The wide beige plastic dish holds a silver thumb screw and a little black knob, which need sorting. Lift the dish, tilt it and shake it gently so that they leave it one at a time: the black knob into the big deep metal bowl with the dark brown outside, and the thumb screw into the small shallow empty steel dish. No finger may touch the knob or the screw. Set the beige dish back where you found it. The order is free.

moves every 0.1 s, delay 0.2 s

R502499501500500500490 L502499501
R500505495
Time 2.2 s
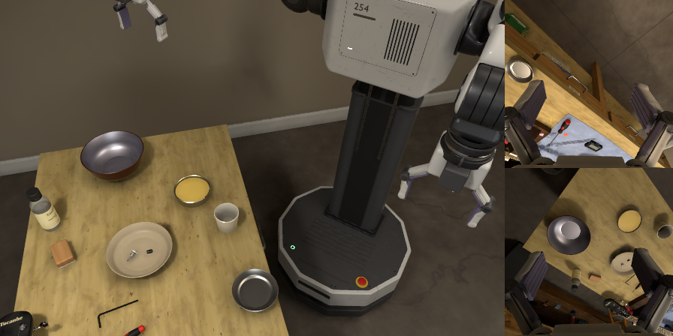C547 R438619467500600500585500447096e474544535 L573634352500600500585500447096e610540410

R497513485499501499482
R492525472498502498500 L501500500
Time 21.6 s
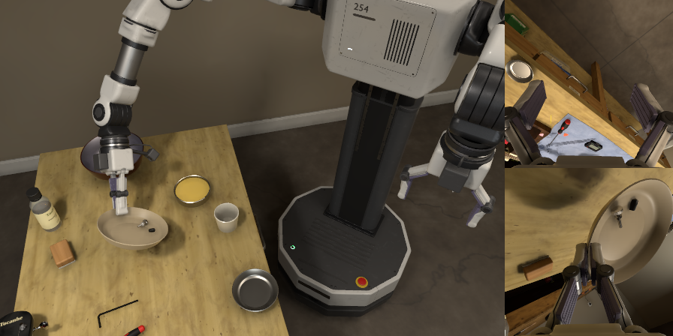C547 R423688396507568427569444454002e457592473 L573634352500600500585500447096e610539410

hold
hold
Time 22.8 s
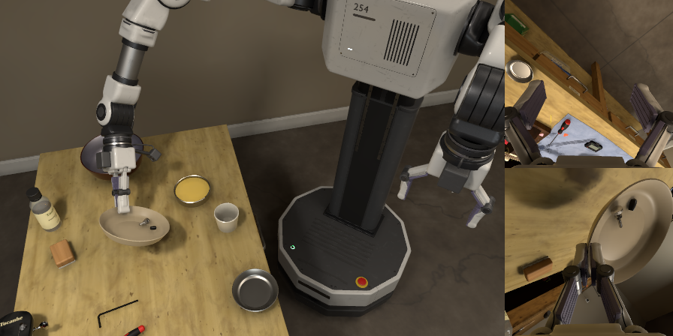C547 R424689396508565424569441457002e456592475 L573634352500600500585500447096e610539410

R505499505
hold
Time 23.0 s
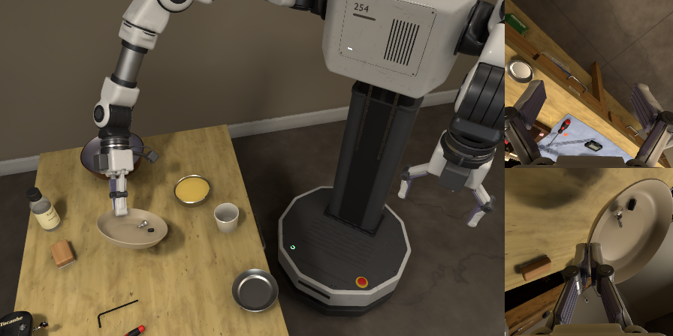C547 R423689395508565424569442457002e456594473 L573634352500600500585500447096e610539410

hold
hold
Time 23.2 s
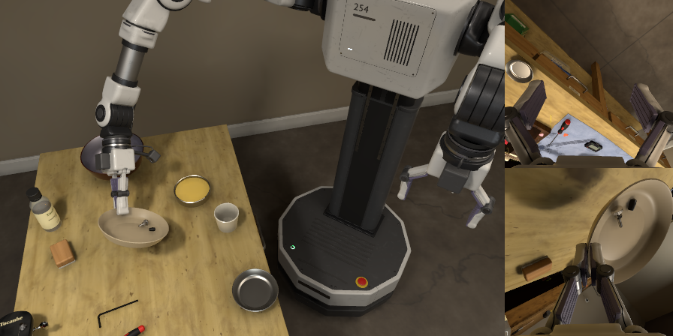C547 R424689396508565424569442457002e456593474 L573634352500600500585500447096e610540410

hold
R506498495499498501500
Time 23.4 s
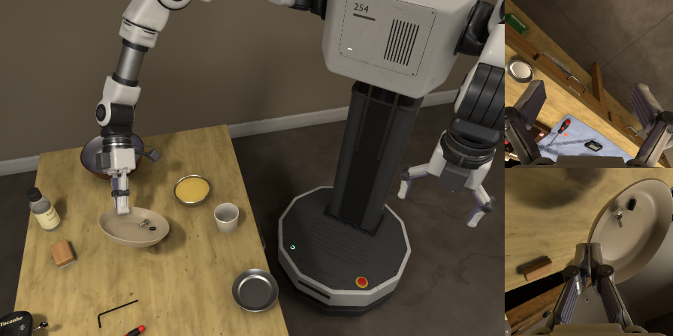C547 R424689396508565424569442457002e456593474 L573634352500600500585500447096e610539410

R513497490499496502500
R521496482499493504500
R527496477499491506500
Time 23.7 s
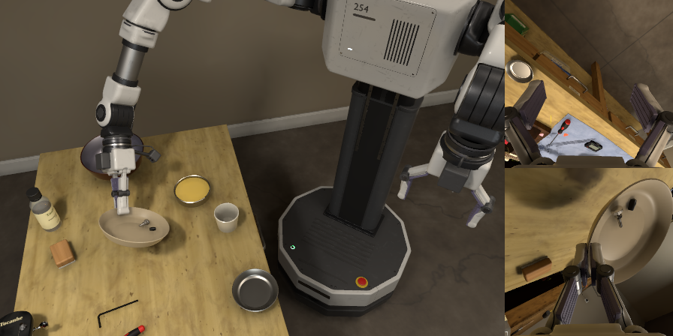C547 R424689396508565424569442458002e456593474 L573634352500600500585500447096e610539410

R533496472499489508500
R536495469499488509500
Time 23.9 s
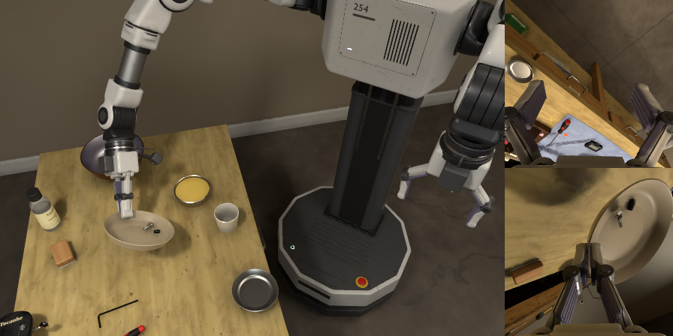C547 R427689393510565424572443461002e458593471 L573634352500600500585500447096e610539410

R538495468499488510500
R538495468499488509500
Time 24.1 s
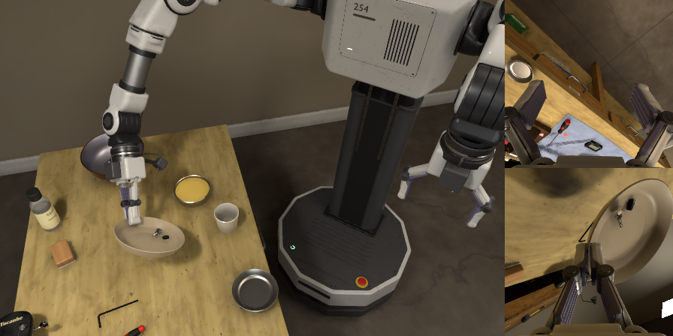C547 R433688387512565425578447466002e461592466 L573634352500600500585500447096e610539410

R537496468498488507500
R537496468498488506500
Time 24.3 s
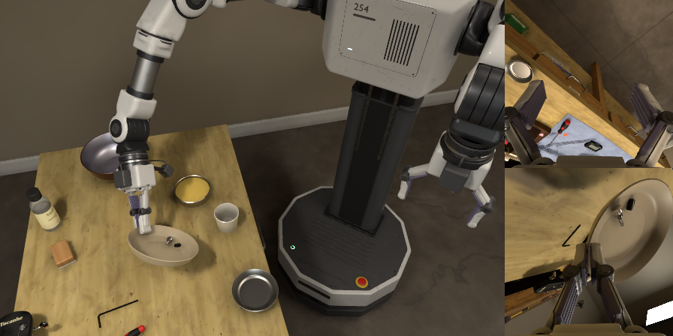C547 R440688380513566426584453473002e466592461 L573634352500600500585500447096e610539410

R538498468497488504500
R538499469496488503500
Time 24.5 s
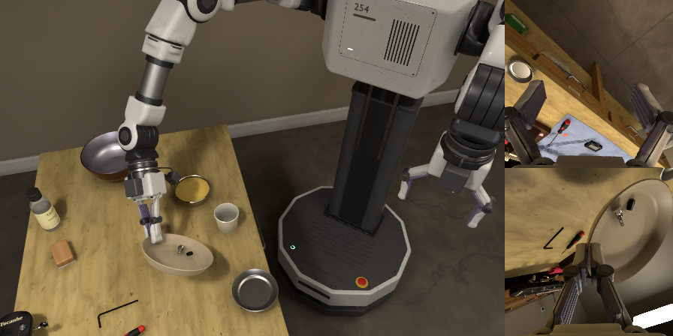C547 R447687374516566427588457480002e471592456 L573634352500600500585500447096e610539410

R538500469495487502500
R537500470495487501500
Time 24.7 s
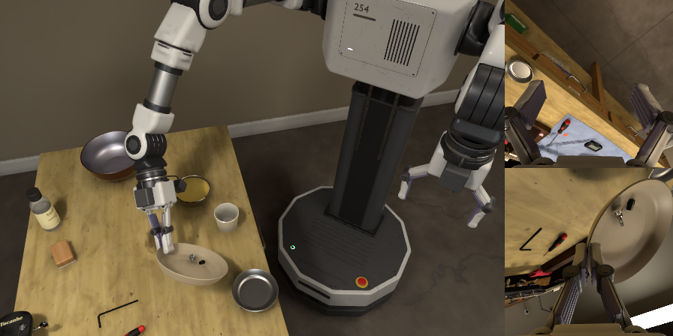C547 R454687367519566427591460488002e476593451 L573634352500600500585500447096e610539410

R538500470495487501500
R538500471495488501500
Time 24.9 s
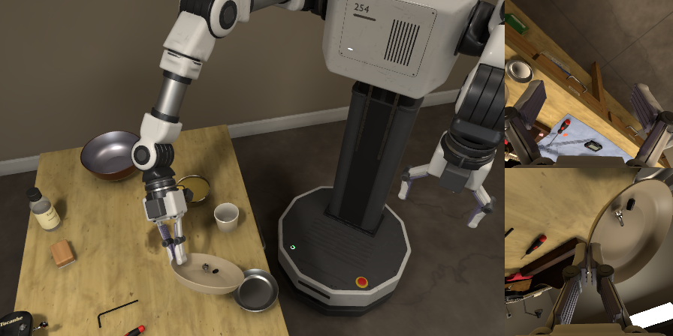C547 R462687361524565428592462497002e480596447 L573634352500600500585500447096e610539411

R534499473496489501500
R530499478496491500500
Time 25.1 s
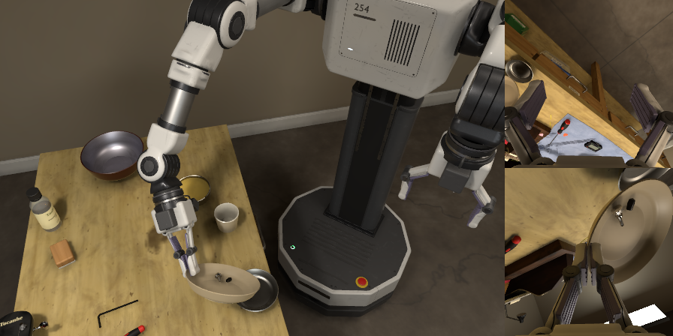C547 R469687355531563428592462507002e484600444 L573634352500600500585500447096e610539411

R523499483497493500500
R518500489496494500500
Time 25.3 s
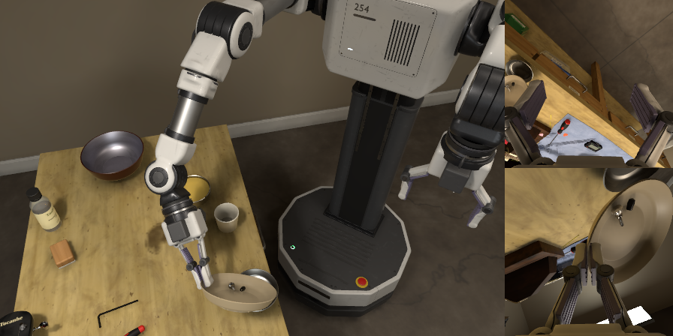C547 R476688349535561429592464515002e488604441 L573634352500600500585500447096e610539411

R510502497491496501500
R505504506486499501500
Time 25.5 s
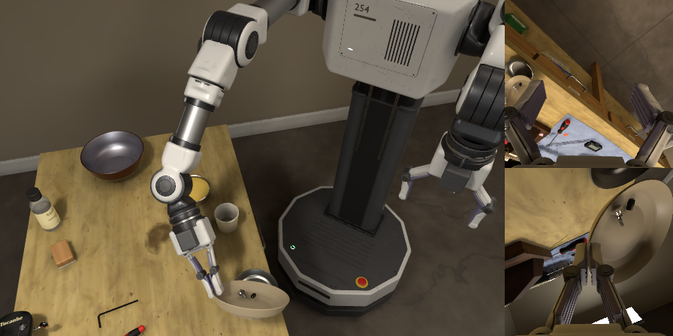C547 R481688345539560430591464520002e490607439 L573634352500600500585500447096e610539411

R502506511482500501500
R501505513480500502500
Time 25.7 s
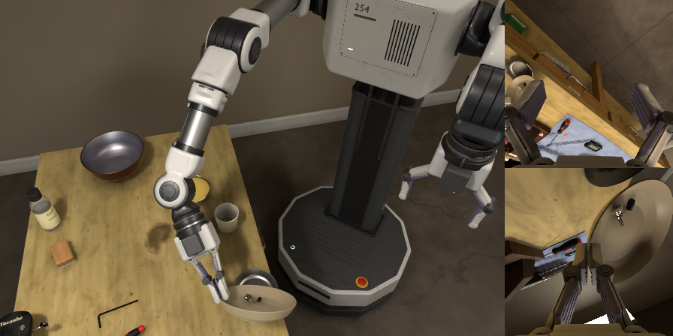C547 R484688343541557429591466525002e491609438 L573634352500600500585500447096e610539411

R501502513479500502500
R500498512480500503500
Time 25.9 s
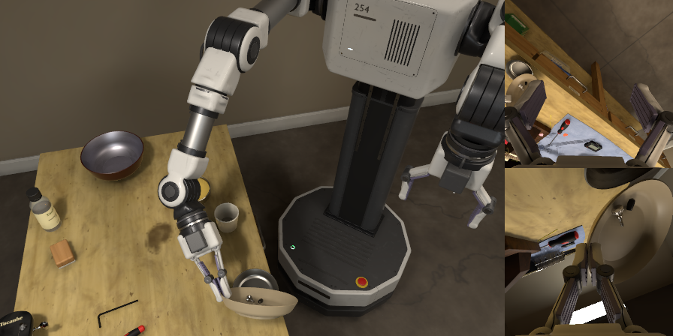C547 R484689345540549423591470528002e490609439 L573634352500600500585500447096e610539411

R497497509485500502500
R496498507491500501500
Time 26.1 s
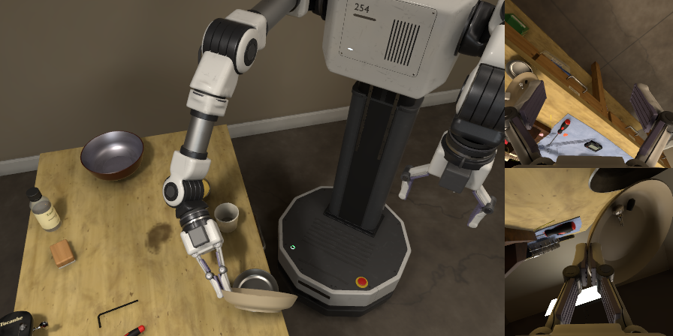C547 R484690347540538417591476532002e489611440 L573634352500600500585500447096e610539410

R503498504496500500500
R510498501
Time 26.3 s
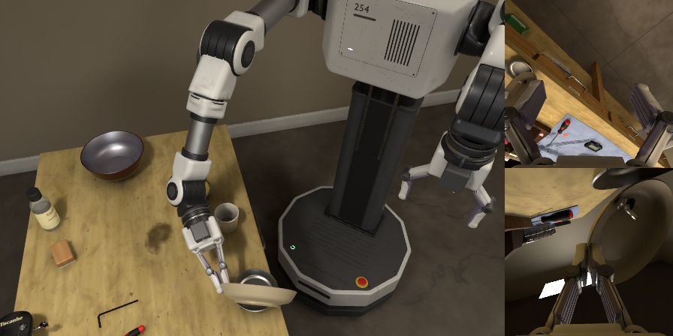C547 R484690349539530413592481534002e487612440 L573634352500600500585500447096e610539410

R505498501
R495499502
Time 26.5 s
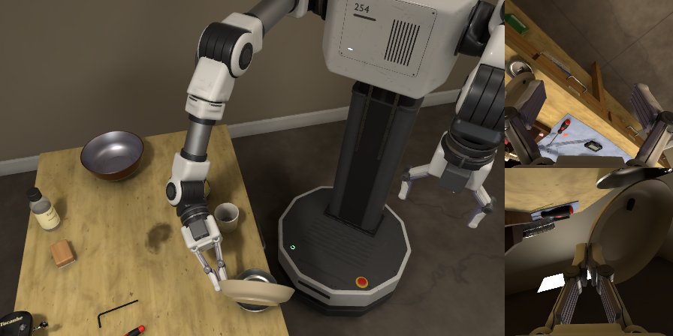C547 R483690349539527412592482535002e487613440 L573634352500600500585500447096e610539410

R498499502
R507499501
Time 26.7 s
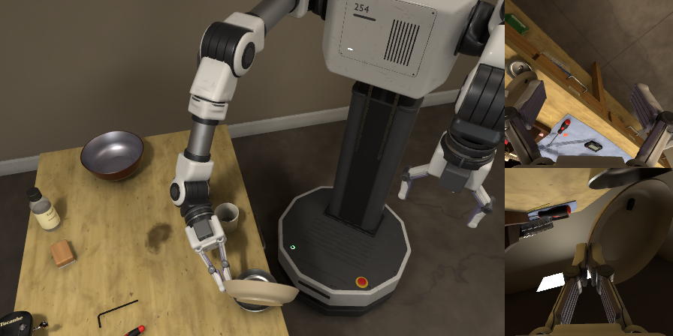C547 R485690349539527412592483535002e488613440 L573634352500600500585500447096e610539410

R507498500
R500498501
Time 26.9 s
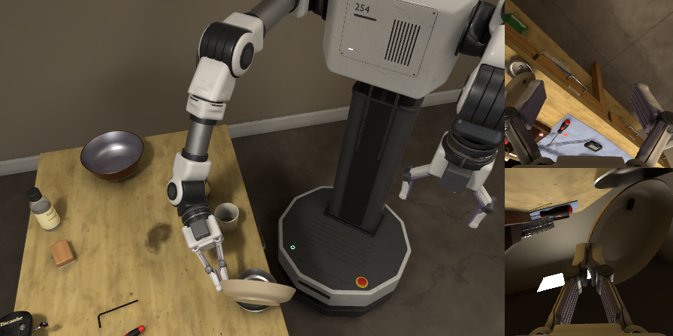C547 R484690349539527412592482535002e487613440 L573634352500600500585500447096e610539410

R497499502
R498499502
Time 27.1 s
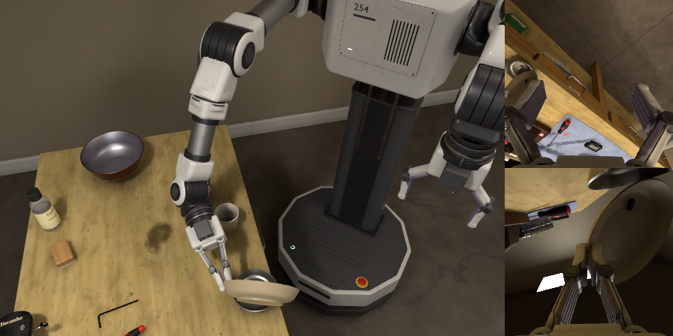C547 R485690349539527412592482535002e488612440 L573634352500600500585500447096e610539410

hold
hold
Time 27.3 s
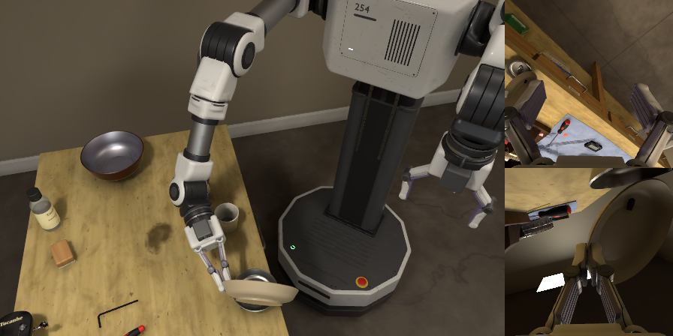C547 R485690349539527412592483535002e488613440 L573634352500600500585500447096e610539410

hold
hold
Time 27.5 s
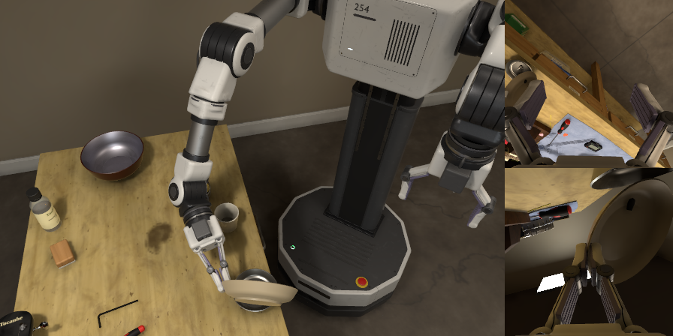C547 R484690349539527412592482535002e488613440 L573634352500600500585500447096e610539410

hold
R500498503
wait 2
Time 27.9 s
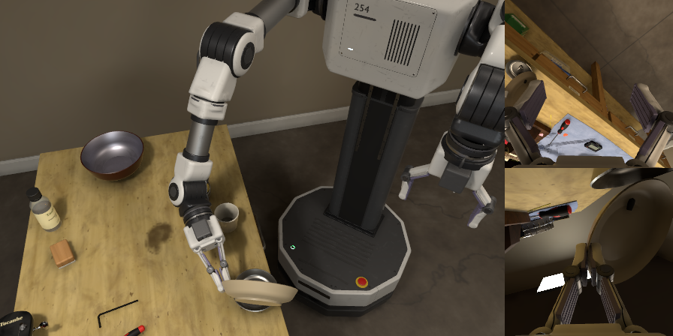C547 R484690349539527412592483535002e487613440 L573634352500600500585500447096e610539410

hold
R500496498506500499500
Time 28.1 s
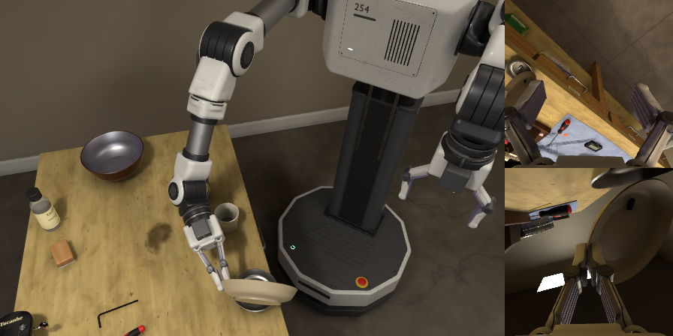C547 R484690349539527412592483535002e487612440 L573634352500600500585500447096e610539410

R499492495512500498500
R494485496519500497500
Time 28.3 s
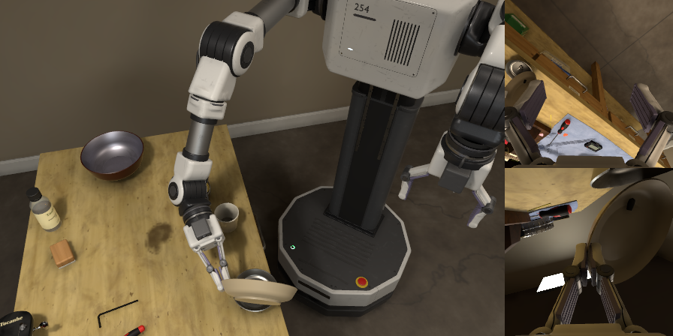C547 R484690349539527412592482535002e487613440 L573634352500600500585500447096e610539410

R487482502521500497500
R473480516518502498500
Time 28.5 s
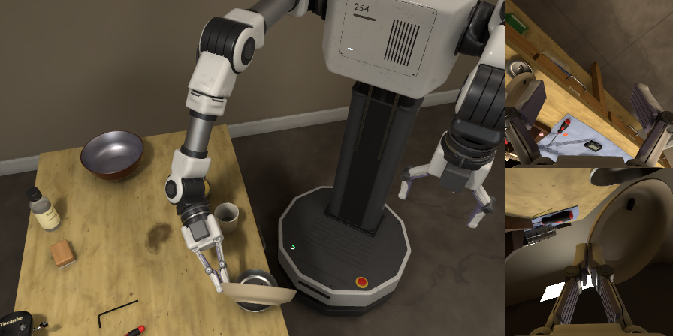C547 R484688348539535415592477533002e488610440 L573634352500600500585500447096e610539410

R461481531513503498500
R455483540508503498500
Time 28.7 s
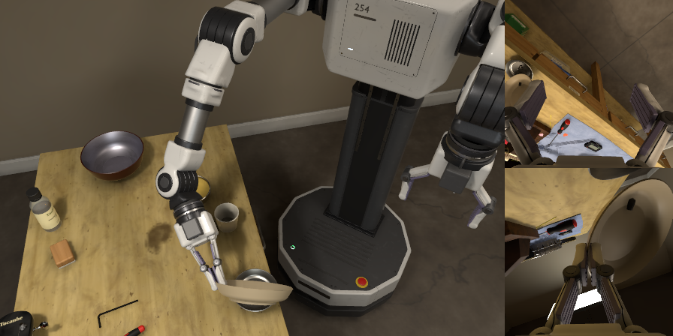C547 R481685348540547421591471529002e488605441 L573634352500600500585500447096e610539410

R453485543506503499500
R454487543504503499500
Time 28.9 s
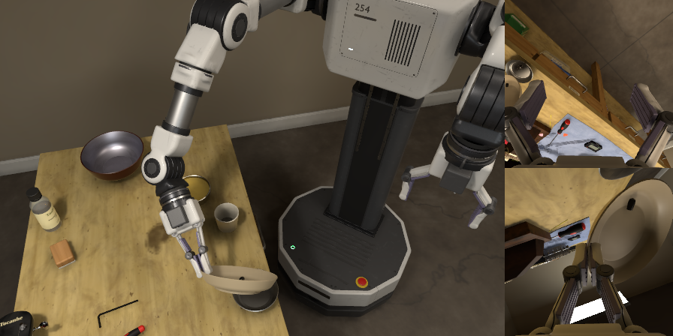C547 R472681355538552424592468524002e484599444 L573634352500600500585500447096e610539410

R454487543503503499500
R456489543502503499500
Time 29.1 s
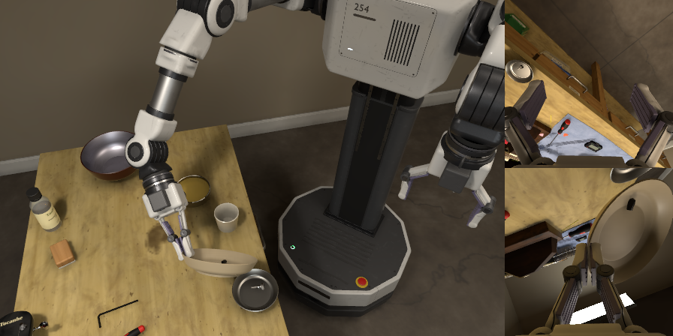C547 R463679363537555425592467521002e478595449 L573634352500600500585500447096e610539410

R455491544501503500500
R455492544501503500500
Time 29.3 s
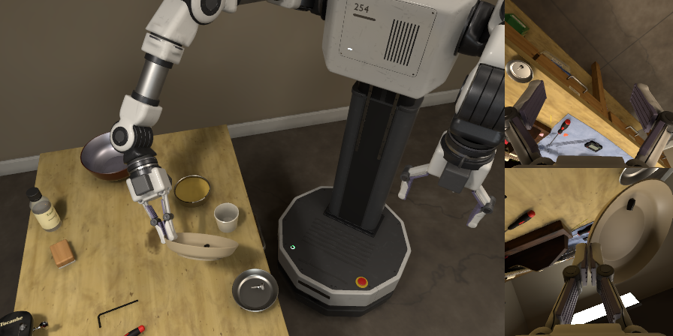C547 R454676371536556425592466519002e472592455 L573634352500600500585500447096e610539410

R455493544501503500500
R456493544500503500500
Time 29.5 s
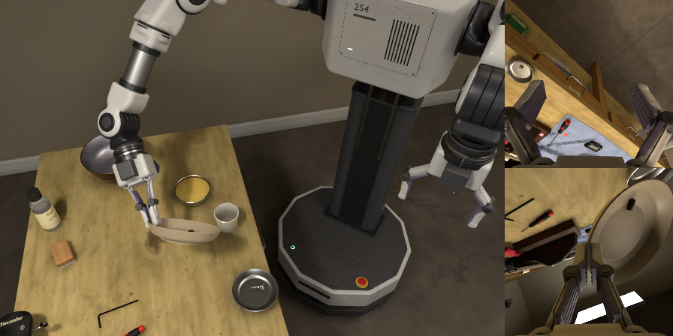C547 R445675380534557425593466516002e466590462 L573634352500600500585500447096e610539410

R456494544500503501500
R456496545499503501500
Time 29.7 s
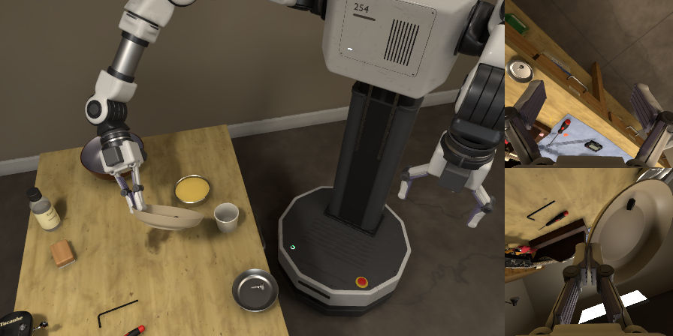C547 R435674388533557425593466514002e460589469 L573634352500600500585500447096e610539410

R456497544499504501500
R456498544498504500500
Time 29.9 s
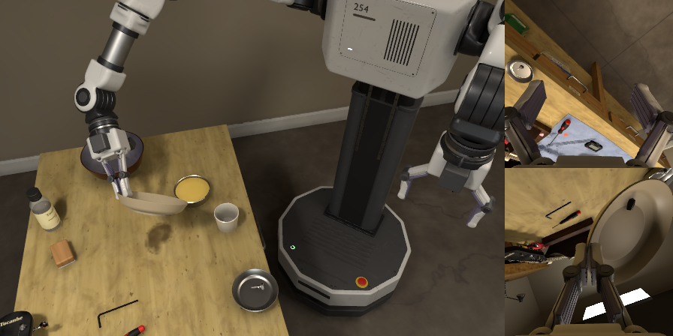C547 R426673397531557424593466513002e455589477 L573634352500600500585500447096e610539410

R456498545497503501500
R457500545497503501500
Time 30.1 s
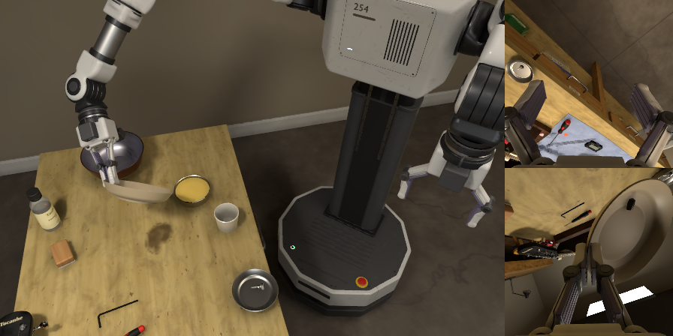C547 R418673405528557423594467510002e451590484 L573634352500600500585500447096e610539410

R457501545496503501500
R457502545496503501500
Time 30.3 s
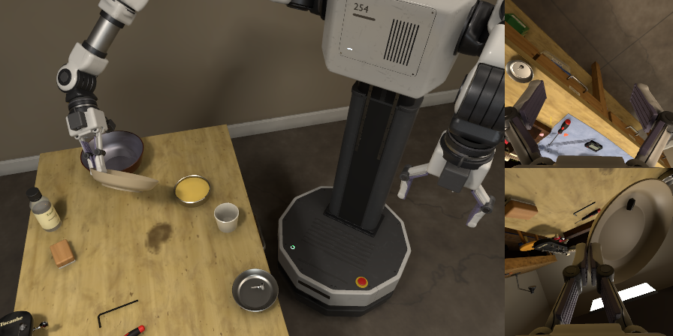C547 R409672414527555421594468509002e448593491 L573634352500600500585500447096e610539410

R458503545495503502500
R461504543495504502500
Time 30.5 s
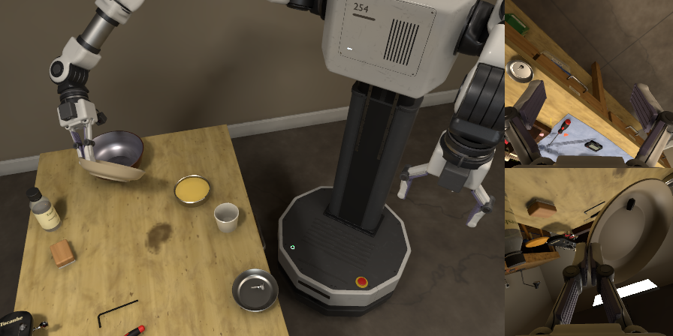C547 R400673423525554419594468508002e445597496 L573634352500600500585500447096e610540410

R466504538495503502500
R473504531496502502500
